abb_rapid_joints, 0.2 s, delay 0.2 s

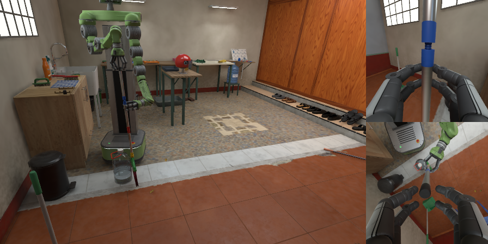R joints -39 35 60 19 60 -148 23, 518 151 1103, 0 0 -100, 25 97 0, 34, tips 18 -25 147, 18 25 147, -18 25 147, -18 -25 147. L joints 31 12 -4 35 129 -97 -18, 495 165 785, 70 -71 0, -71 -70 0, 13, tips 18 15 146, 18 -15 146, -18 -15 145, -18 14 146. Torso joints 773. Base. Camera 2139 560 1347, -92 5 -39, 4 100 2
T_ROB_R: MoveAbsJ [-38.7,34.6,59.9,18.5,60.0,-148.1,23.1], vmax, fine, tool0;
T_ROB_R: g_MoveTo 34.1;
T_ROB_R: Set_thumb [18.3,-24.8,146.5];
T_ROB_R: Set_index [18.4,25.3,146.5];
T_ROB_R: Set_middle [-18.4,24.7,147.0];
T_ROB_R: Set_ring [-18.4,-25.5,146.8];
T_ROB_L: MoveAbsJ [31.4,12.1,-4.1,35.1,129.4,-97.0,-18.5], vmax, fine, tool0;
T_ROB_L: g_MoveTo 13.3;
T_ROB_L: Set_thumb [18.1,14.7,145.5];
T_ROB_L: Set_index [18.4,-14.5,146.3];
T_ROB_L: Set_middle [-18.4,-14.9,145.4];
T_ROB_L: Set_ring [-18.4,14.2,145.5];
Set_torso [773.2];
Set_base [0.0,0.0,0.0];

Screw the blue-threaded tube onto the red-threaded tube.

T_ROB_R: MoveAbsJ [-39.9,36.5,56.2,20.9,61.4,-149.5,-30.2], vmax, fine, tool0;
T_ROB_R: g_MoveTo 29.8;
T_ROB_R: Set_thumb [18.3,-23.0,146.3];
T_ROB_R: Set_index [18.4,22.9,146.3];
T_ROB_R: Set_middle [-18.4,24.3,146.5];
T_ROB_R: Set_ring [-18.4,-23.1,146.6];
T_ROB_L: MoveAbsJ [31.4,12.4,-4.3,34.7,129.8,-97.3,-18.6], vmax, fine, tool0;
T_ROB_L: g_MoveTo 0.6;
T_ROB_L: Set_thumb [17.9,-10.6,132.3];
T_ROB_L: Set_index [19.4,24.2,121.4];
T_ROB_L: Set_middle [-17.4,20.2,124.5];
T_ROB_L: Set_ring [-17.4,-16.8,130.3];
Set_base [0.0,-0.2,0.0];
